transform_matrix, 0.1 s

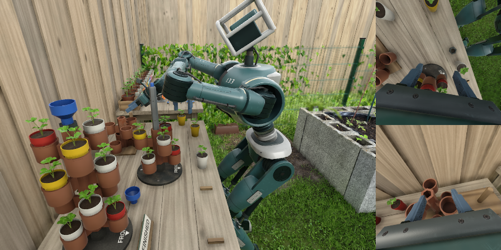R 609 -162 220, 83 0 -55, 0 -100 0, 62. L 323 -24 250, -1 -1 -100, -77 64 0, 75. Base. Camera 341 955 611, -4 -91 -41, -100 5 -2
right matrix: 0.551 -0.003 0.834 0.609 0.001 -1.000 -0.005 -0.162 0.834 0.003 -0.551 0.220; gripper: 0.062
left matrix: -0.639 -0.769 -0.013 0.323 -0.769 0.639 -0.011 -0.024 0.017 0.003 -1.000 0.250; gripper: 0.075
base: 0.000 0.000 0.000

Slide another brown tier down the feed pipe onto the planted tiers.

right matrix: 0.550 -0.003 0.835 0.607 -0.002 -1.000 -0.002 -0.132 0.835 -0.001 -0.550 0.202
left matrix: -0.538 -0.841 -0.066 0.291 -0.835 0.542 -0.098 -0.066 0.118 0.003 -0.993 0.243
